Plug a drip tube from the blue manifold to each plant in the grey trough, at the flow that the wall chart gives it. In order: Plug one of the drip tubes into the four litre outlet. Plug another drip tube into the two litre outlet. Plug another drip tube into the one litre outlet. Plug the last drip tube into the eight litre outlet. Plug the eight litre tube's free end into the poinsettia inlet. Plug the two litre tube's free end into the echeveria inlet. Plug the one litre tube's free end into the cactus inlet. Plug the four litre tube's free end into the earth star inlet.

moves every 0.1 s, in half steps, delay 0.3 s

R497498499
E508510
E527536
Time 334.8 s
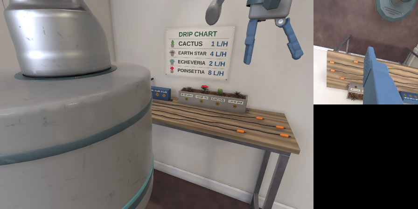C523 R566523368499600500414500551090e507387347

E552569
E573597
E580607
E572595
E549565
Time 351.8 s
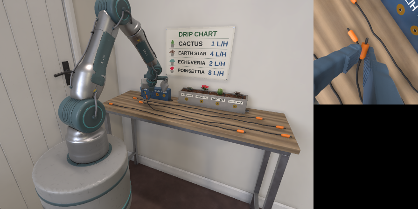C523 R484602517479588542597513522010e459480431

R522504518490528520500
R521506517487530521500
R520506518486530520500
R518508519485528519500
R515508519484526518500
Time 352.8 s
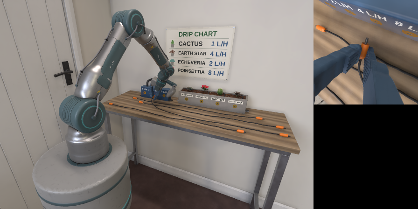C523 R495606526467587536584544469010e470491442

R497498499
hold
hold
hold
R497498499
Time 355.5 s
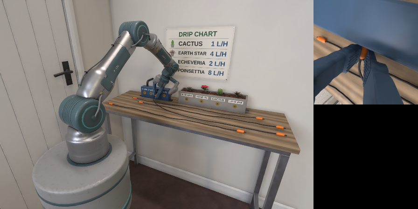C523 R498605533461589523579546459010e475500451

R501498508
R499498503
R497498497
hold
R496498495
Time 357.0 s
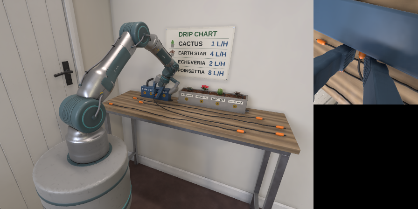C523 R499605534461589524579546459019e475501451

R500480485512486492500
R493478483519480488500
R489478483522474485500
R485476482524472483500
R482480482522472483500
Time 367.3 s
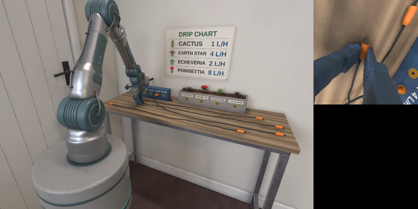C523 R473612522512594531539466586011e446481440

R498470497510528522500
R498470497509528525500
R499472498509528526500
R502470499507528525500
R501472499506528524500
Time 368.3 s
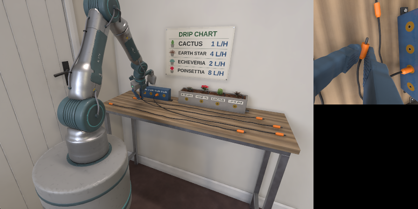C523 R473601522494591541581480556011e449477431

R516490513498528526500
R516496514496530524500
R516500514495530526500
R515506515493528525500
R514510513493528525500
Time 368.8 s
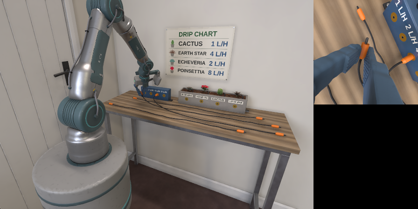C523 R475597524486589543594499535011e452478431

R512512514491530523500
R511512513490530523500
R508514512488528522500
R509516512487528523500
R507516511486528522500
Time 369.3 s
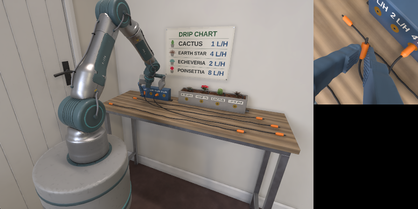C523 R480600528477588542597524505011e459483438

R508518509485528521500
R504516509484528520500
R504512507486524517500
R501506504490516512500
R501500502494508507500
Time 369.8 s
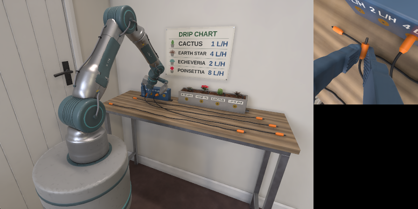C523 R482605531469588537588541477011e464489444

hold
hold
hold
hold
hold
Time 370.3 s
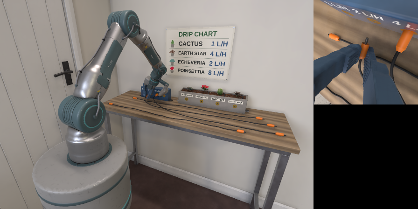C523 R482606532466587535582545465011e465491446

R503496507493500503500
R507494516484500507500
R510494522480500509500
R509494520483502510500
R508494514490502507500
R507496510
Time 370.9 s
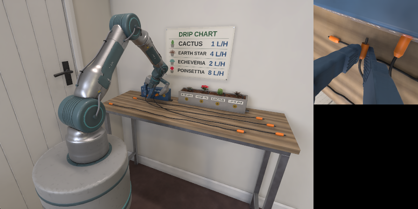C523 R484606535464589528581545462011e467493448

R504498509
R504498509
R503498505
R502498504500500500500
hold
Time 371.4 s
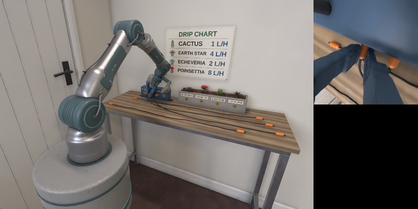C523 R485605539460589523579546458011e469499453

hold
R503498507
R506498513
R507498516
R507498516
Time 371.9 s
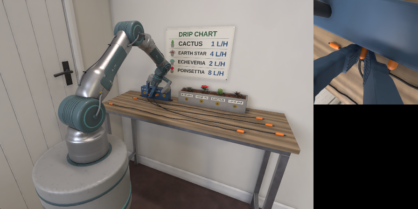C523 R486605539460589522579546459011e470500454

R507498515
hold
R501498502
R498498496
hold
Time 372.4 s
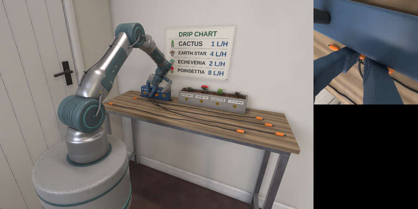C523 R487605541460589522579546459011e470502455

hold
R498498496500500500510
R498498496500500500508
hold
hold
R499494498
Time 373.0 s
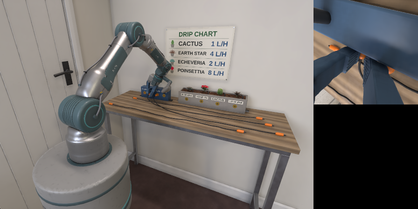C523 R487605541460589523579546459011e470501455

R505488496
R509482491
R509480487505496496500
R502480486508490494500
R496478486516482491500
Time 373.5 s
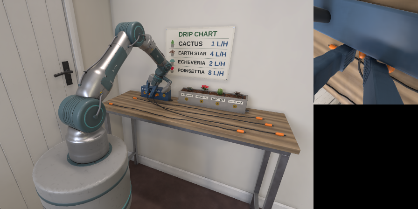C523 R487604540460589523579546458019e470500454

R490476487521476487500
R487476488524472484500
R482476489524472482500
R477480492522472482500
R474482495520472479500
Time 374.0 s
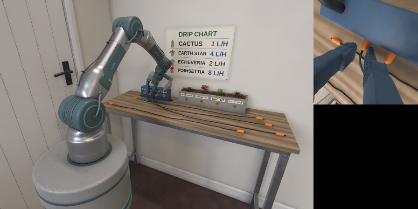C523 R487599537463589528587543476019e467493448

R475486496519472479500
R474486497518472478500
R474488499515470477500
R472490502514470476500
R474490502514472475500
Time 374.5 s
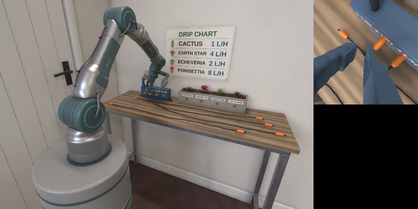C523 R481595536471588537596529506019e460486442

R472492500512472476500
R471492500509470475500
R472494502507470475500
R473496503506472472500
R472496503506472472500
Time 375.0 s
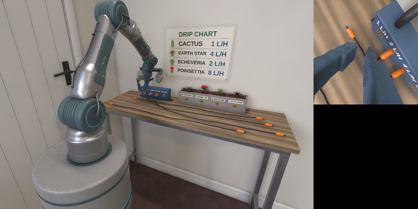C523 R475593536479589540595508531019e455482439

R471498503503470472500
R473498502501472472500
R474500506500472473500
R475502505499472473500
R476506505495472473500
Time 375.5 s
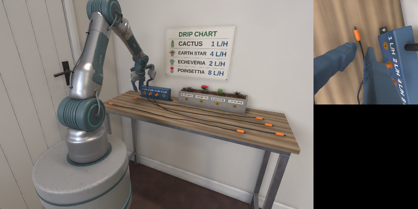C523 R468593537490591541582484555019e448480437

R477508505493472473500
R480512507492472473500
R485514507492472473500
R492512506492478479500
R498508501494484483500
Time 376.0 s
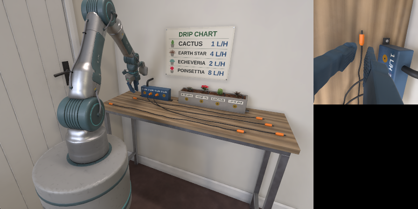C523 R462595539502593537560469574019e443480439

R502504499497492490500
hold
hold
hold
hold
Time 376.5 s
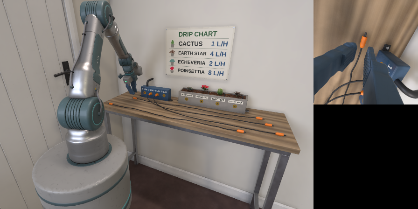C523 R460598541513594533539465585019e439482443

R502514504
R506532511
R511550517
R513554520
R509546516
R504530512
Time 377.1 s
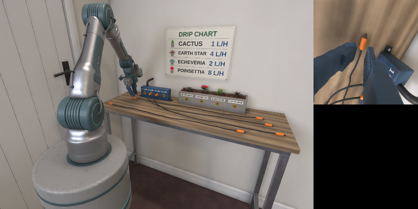C523 R460603542513594532540465585019e440484445

R502516504
R502510499
R502506499
R503506501500500500496
R502506499
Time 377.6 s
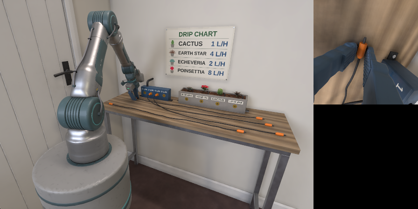C523 R462612546513594532540465585018e442490453

R502506499503500501482
hold
R502502499502500499500
hold
hold
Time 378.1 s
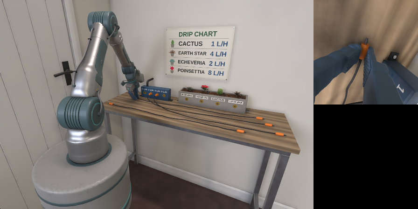C523 R462612546512594533540465585010e442490453

R501502497
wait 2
R501496497501502502500
R500492496502506504500
R499482494506514511500
R498474492508522518500
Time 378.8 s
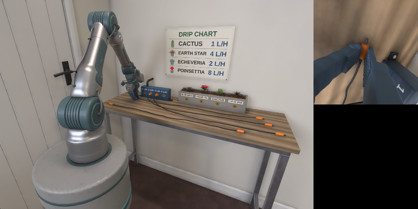C523 R462612546513594533540465585010e442490453

R498470492510526524500
R498472494509528525500
R500472493509528526500
R500474490507530525500
R501474489506530524500
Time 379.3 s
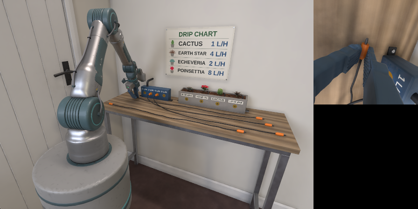C523 R462608545506593537558467574010e443486449

R500474489503528525500
R503476487503528527500
R505476486502528527500
R506478485501528527500
R507480484498528527500
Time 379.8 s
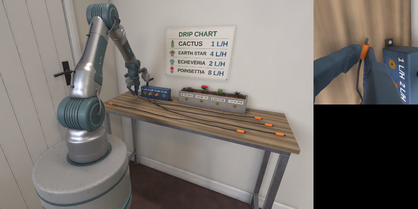C523 R462602543495591541581479554010e446483443

R509484482496528525500
R512486481496528524500
R515494482496528524500
R517500484493530525500
R517508487491530525500
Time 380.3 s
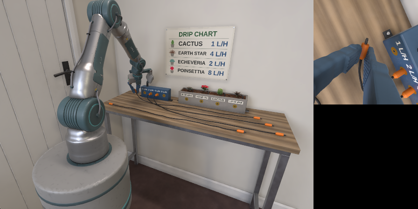C523 R463598540486589543594498534010e448482440

R517512492490528525500
R514514495490528523500
R512516498488528524500
R510518501487528523500
R509518505487528522500
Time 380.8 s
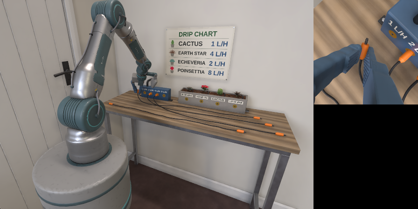C523 R467599537478588542598521508010e453483440

R507518507486528521500
R506516507484526520500
R504514505486522517500
R503508503490516512500
R500502500494510507500
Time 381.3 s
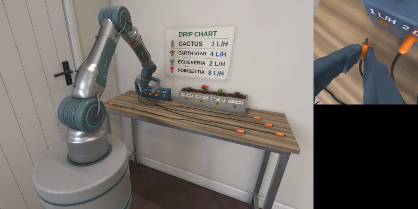C523 R470604538470588538588540477010e458489447

R499498498
hold
hold
R504496509491498504500
R508494518481498511500
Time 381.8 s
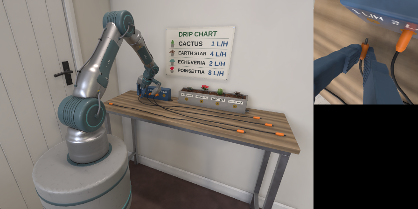C523 R471606539467588535582545465010e460490448

R512494521475498513500
R511492519479500512500
R508492514487500506500
R507496510
R504498509
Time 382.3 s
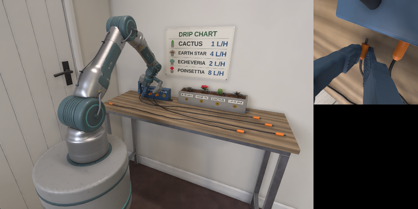C523 R472605542461589525580546461010e462496454

R503498507
R502498505
R502498504
hold
hold
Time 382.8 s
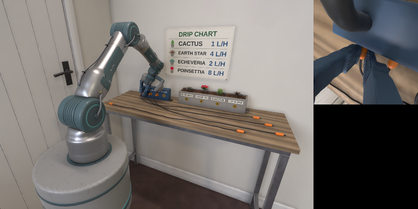C523 R474605545459589520579545458010e464501458

R503498507
R506498513
R507498516
R507498516
R506498515
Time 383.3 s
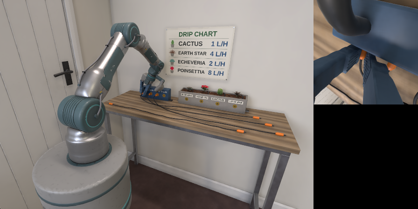C523 R474605546459589519579545458010e464501458

hold
R501498502
R498498496
hold
R498498495
hold
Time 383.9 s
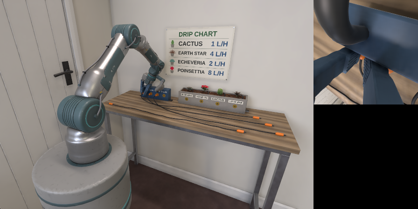C523 R475605547459589520579545458010e465502459

hold
R499496498500500500500
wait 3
R498496496500500500510
R498496496500500500509
hold
R499496498
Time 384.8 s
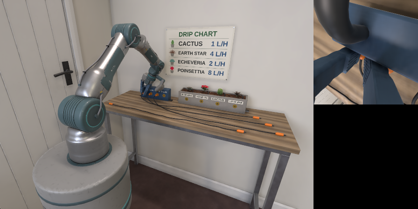C523 R475605547459589520579545458010e465502458

R501494497
R506488495
R508480488502498499500
R504474479505494498500
R492472473511488495500
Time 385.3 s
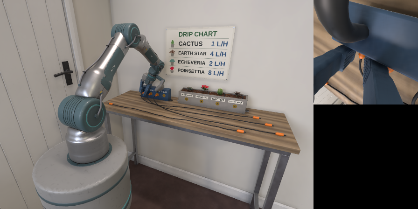C523 R475605547459589520579545458019e465501458

R478472468518480492500
R468474468523476489500
R463478468524474485500
R462482470524472482500
R460484471522472482500
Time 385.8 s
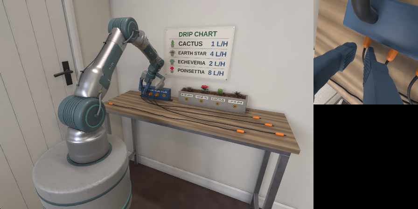C523 R473599541461589525584545471019e461492450

R456486472521472482500
R456488472520472481500
R455488472518472478500
R457490473517472478500
R455490475515472476500
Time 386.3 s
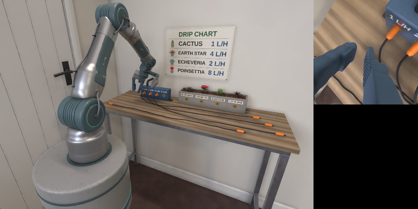C523 R464595535467588533593536499019e454484441

R456492474512472477500
R456492473510472475500
R455494473510472476500
R454496474508472473500
R454496474505472474500
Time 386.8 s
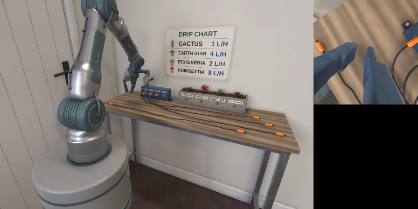C523 R453593528476589539595514527019e445477432

R454496475503472473500
R454498476503472472500
R455500474501472472500
R454500475497472473500
R455502477496474473500
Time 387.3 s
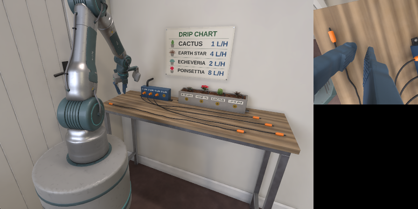C523 R440593521488591540584488553019e436472423

R455504476494474473500
R456506476494472472500
R456510478491472473500
R462514482490476475500
R477516489490480480500
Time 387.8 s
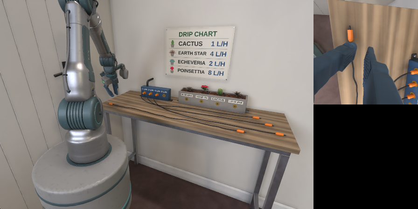C523 R429594516500593536566472570019e430471421

R492512496494486487500
R499506498
R501500497499498498500
hold
hold
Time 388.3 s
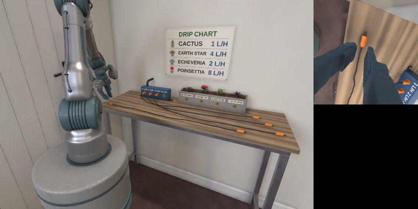C523 R422597513513594531544467583019e425472424

R503514505
R507532512
R510550517
R511554519
R509546516
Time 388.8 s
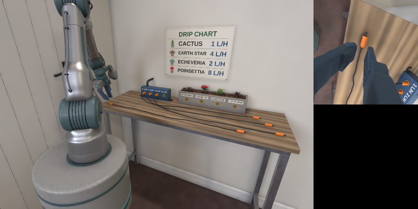C523 R422600514513594530543467584019e425474427

R506530510502498499497
R502516503
R500510500501500502497
hold
hold
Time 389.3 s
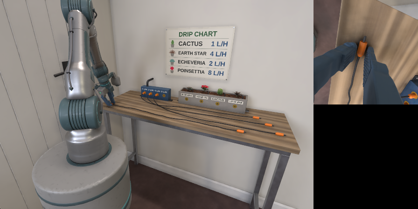C523 R424611518513594530543467584019e424478436

hold
R500502500502500499500
hold
hold
R500500500503500501485
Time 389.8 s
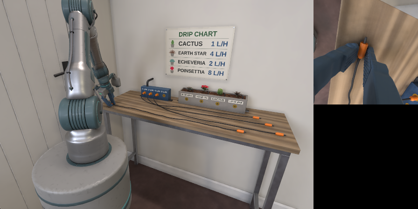C523 R424612518513594530543467584016e424479437

hold
hold
R502500499500500500500
hold
hold
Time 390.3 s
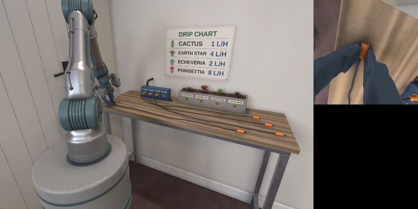C523 R424612518513594531543467584011e424479437

R504486495501502502500
R508470493503504505500
R524456490507512512500
R540452490510522517500
R556456491511528521500
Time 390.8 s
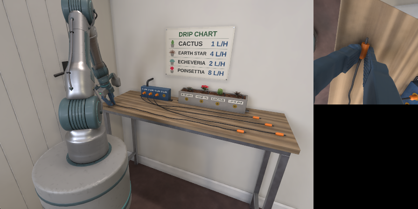C523 R424610518512594531545467583011e425478435

R560464492511528522500
R565474492508528524500
R567478495507528523500
R568482496507528524500
R569484496506530522500
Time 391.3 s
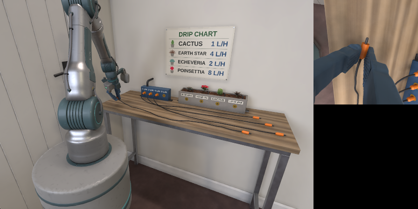C523 R436601516503593537565470569011e431473426

R569486495505530522500
R570490497502528524500
R569494497501528524500
R571494497499530525500
R569496496499530524500
